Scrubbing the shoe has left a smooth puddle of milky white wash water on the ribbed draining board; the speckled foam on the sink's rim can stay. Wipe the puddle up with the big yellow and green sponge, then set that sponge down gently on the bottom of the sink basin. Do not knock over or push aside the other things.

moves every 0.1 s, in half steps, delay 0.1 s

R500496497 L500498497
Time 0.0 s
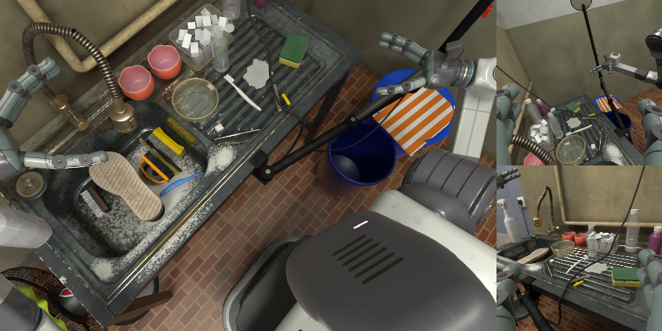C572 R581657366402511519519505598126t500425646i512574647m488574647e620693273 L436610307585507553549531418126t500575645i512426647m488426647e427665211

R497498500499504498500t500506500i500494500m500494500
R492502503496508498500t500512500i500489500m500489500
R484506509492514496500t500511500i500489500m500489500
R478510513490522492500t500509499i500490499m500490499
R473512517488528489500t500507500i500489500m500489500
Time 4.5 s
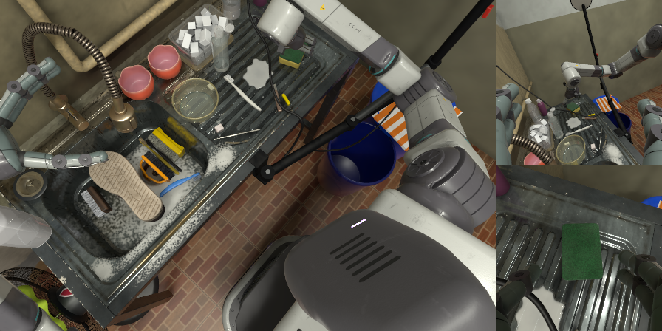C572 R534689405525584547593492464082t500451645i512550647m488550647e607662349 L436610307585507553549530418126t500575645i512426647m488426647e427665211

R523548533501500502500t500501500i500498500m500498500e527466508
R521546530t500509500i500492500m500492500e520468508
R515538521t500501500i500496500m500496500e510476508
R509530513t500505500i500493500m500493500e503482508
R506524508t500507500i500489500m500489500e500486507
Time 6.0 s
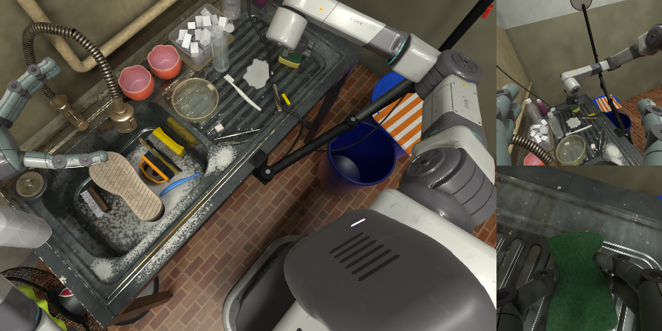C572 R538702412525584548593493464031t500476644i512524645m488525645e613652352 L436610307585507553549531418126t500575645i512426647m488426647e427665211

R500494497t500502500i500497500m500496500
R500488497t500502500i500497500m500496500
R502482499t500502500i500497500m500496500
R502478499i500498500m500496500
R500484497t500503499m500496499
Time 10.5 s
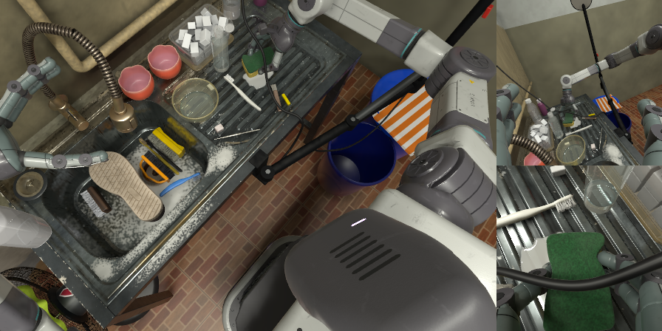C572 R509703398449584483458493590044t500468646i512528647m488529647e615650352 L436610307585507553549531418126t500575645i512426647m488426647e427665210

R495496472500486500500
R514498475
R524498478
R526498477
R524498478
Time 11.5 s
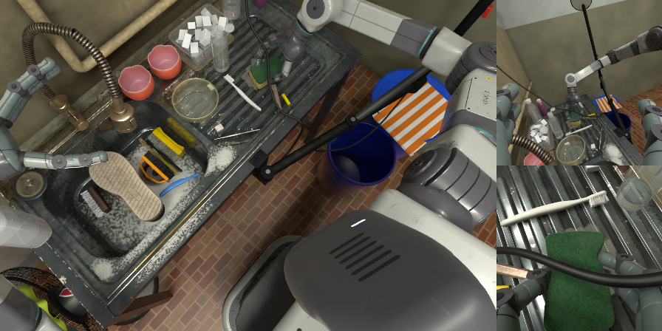C572 R518702393450584482457493590044t500468646i512528647m488529647e625641350 L436610307585507553549531418126t500575645i512426647m488426647e427665211

R537498540500514500500
R539496539502516499500e511490495
R536494526501514502500
R529490514500510503500
R528486509501510502500e513456501
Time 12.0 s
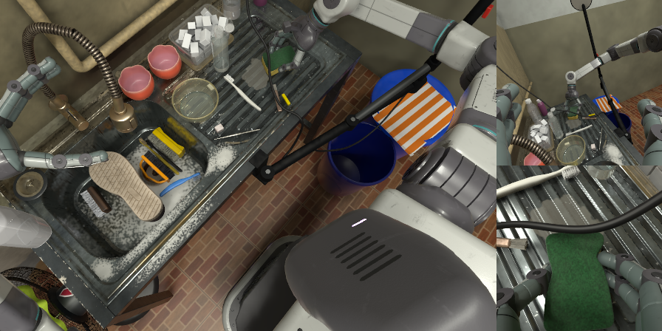C572 R527702402447584488468493594044t500468646i512528647m488529647e629635349 L436610307585507553549531418126t500575645i512426647m488426647e427665210

R528484509501510502500e511446502
R521484502500508503500e510468498
R517482496500508503500e513496491
R518482490500508503500e516506489
R516476491500506503500e515506487
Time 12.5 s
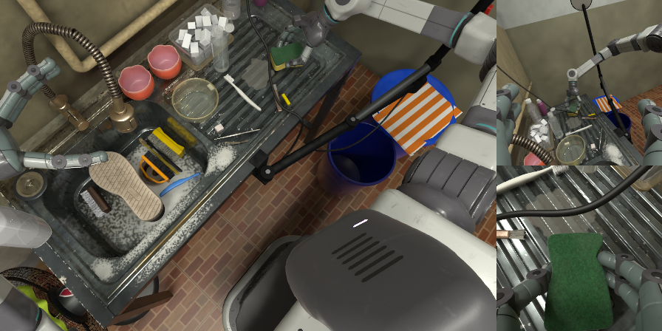C572 R532699404445583492476493597044t500468646i512528647m488529647e633629346 L436610307585507553549531418126t500575645i512426647m488426647e427665210

R511476492501506502500
R511474495501506502500
R511480495498506501500
R511480495498506501500
R513476491500508503500
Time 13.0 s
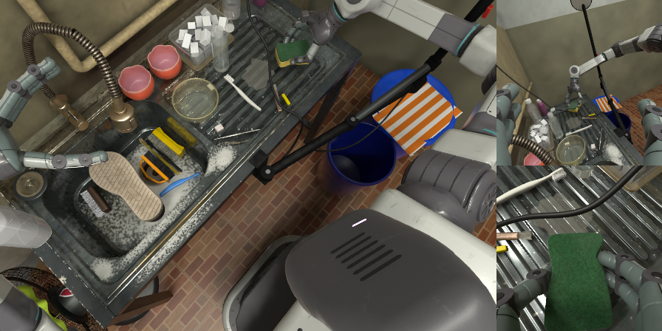C572 R536694403443582496483493598044t500468646i512528647m488529647e637634342 L436610307585507553549531418126t500575645i512426647m488426647e427665210

R520460483501514504500
R525448480499518506500
R522452482498516504500
R514468488500510503500
R505484494
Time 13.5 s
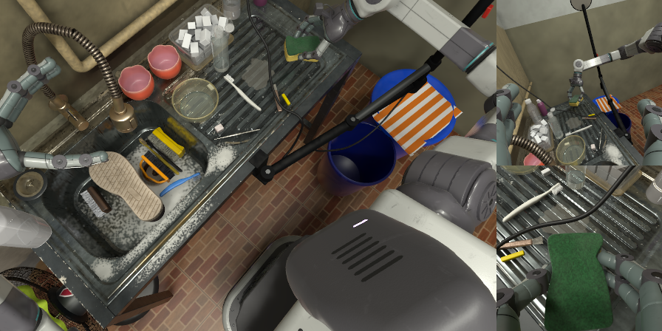C572 R540685400440580502495493600044t500468646i512528647m488529647e643643332 L436610307585507553549531418126t500575645i512426647m488426647e427665210

hold
hold
hold
R492494486
R479492470500498500500
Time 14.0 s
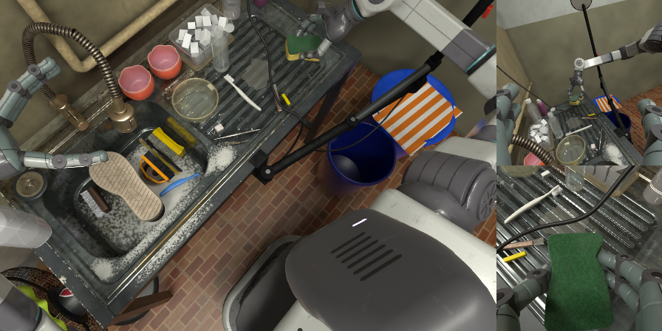C572 R540684399439580502495493600044t500468646i512528647m488529647e643643332 L436610307585507553549531418126t500575645i512426647m488426647e427665211

R462488453500494500500
R450488439500492500500
R440488427500492500500
R434490419500490500500
R434492419500490500500
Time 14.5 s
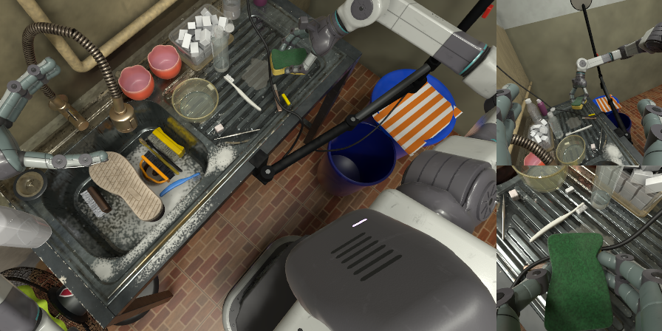C572 R524682381440580498487493599044t500468646i512528647m488529647e642641335 L436610307585507553549531418126t500575645i512426647m488426647e427665210

R430494417500490500500
R431498419500490500500
R431498419498490501500
R432498420500490503500
R430498420501490502500
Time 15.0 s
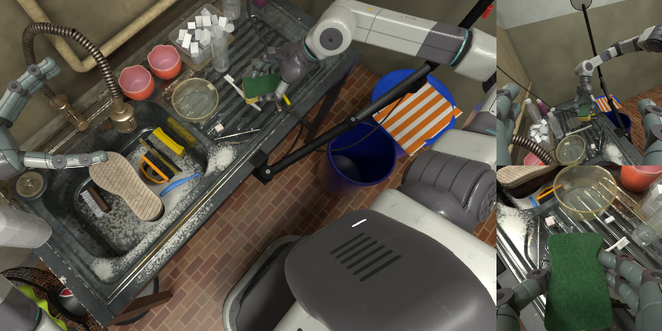C572 R505683359440580492478493597044t500468646i512528647m488529647e634628346 L436610307585507553549531418126t500575645i512426647m488426647e427665211

R432498420500490500500
R432496420500490500500e407392560
R431498422500490500500
R431498419500490503500
R428498418500490503500
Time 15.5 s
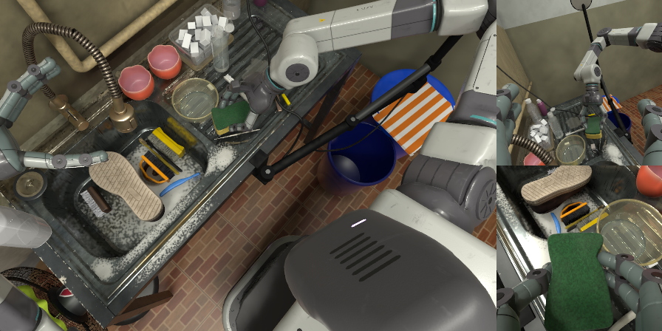C572 R486683338441580487469493595044t500468646i512528647m488529647e610601359 L436610307585507553549531418126t500575645i512426647m488426647e427665211

R430500420498490501500
R430500420500490500500
R427500419501490502500
R427502419501490502500e375470495
R432502423500490500500e393504497
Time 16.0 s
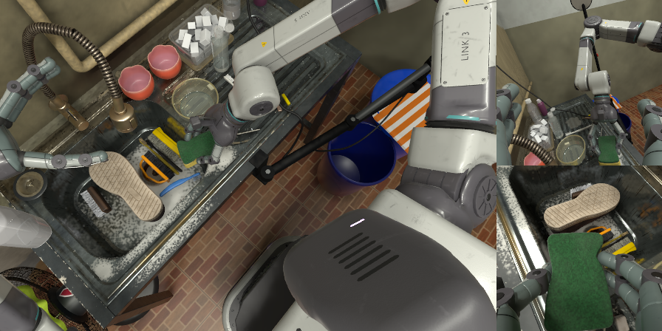C572 R468684319443580482461493592044t500468646i512528647m488529647e575586361 L436610307585507553549531418126t500575645i512426647m488426647e427665211

R439502430498490501500e415524501
R446502440500492503500e429536503
R461500454501494502500e452540504
R475498471e467528501
R490498485e484514501
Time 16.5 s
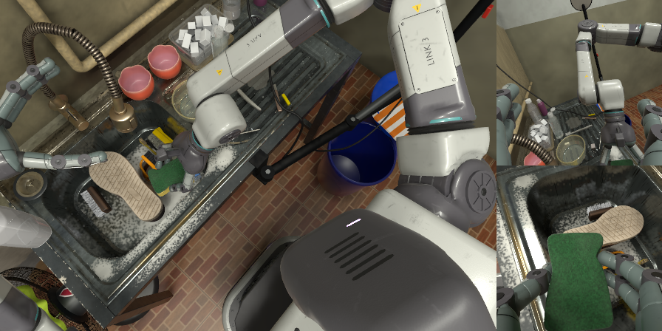C572 R455685305444580478456493589044t500468646i512528647m488529647e559592360 L436610307585507553549531418126t500575645i512426647m488426647e427665210

Re493504500
hold
hold
hold
hold
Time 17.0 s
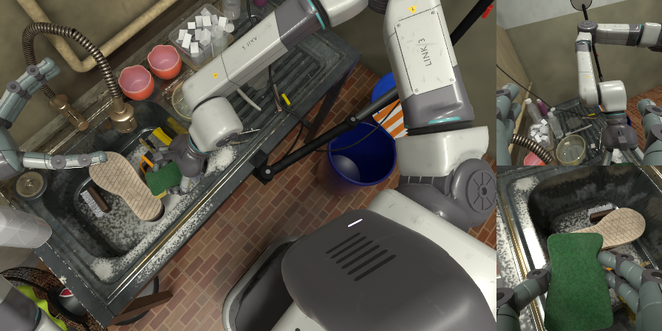C572 R455685305444580478456493589044t500468646i512528647m488529647e558592360 L436610307585507553549531418126t500575645i512426647m488426647e427665211

R504498499
hold
hold
hold
hold
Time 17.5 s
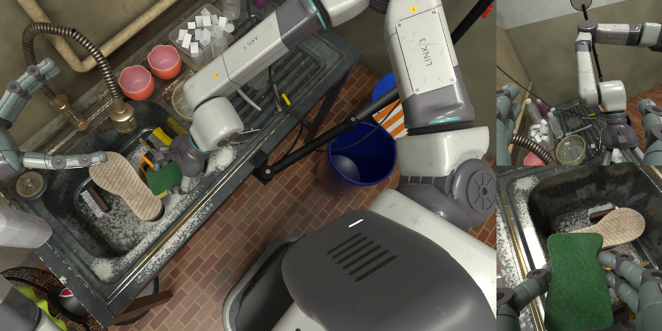C572 R455685305444580478456493589044t500468646i512528647m488529647e558592360 L436610307585507553549531418126t500575645i512426647m488426647e427665211

R505496504
R508494514500502500500
R510492525
R515490536500504500500
R522488546498506501500
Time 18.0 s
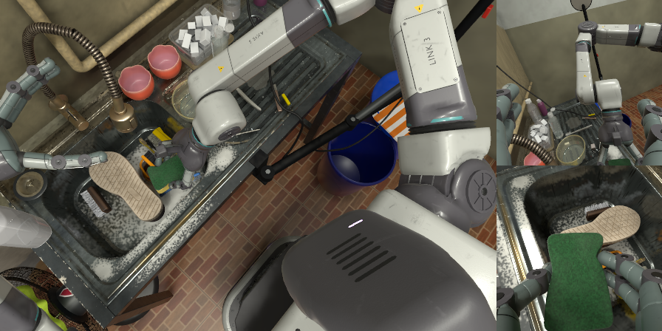C572 R457684310443580479457493590044t500468646i512528647m488529647e564593362 L436610307585507553549531418126t500575645i512426647m488426647e427665211

R526484555500506503500
R532482563501508502500e559510508
R536478570500510500500e568506506
R544474574498510501500e580512503
R553476575498510501500e585518499 Le501494502
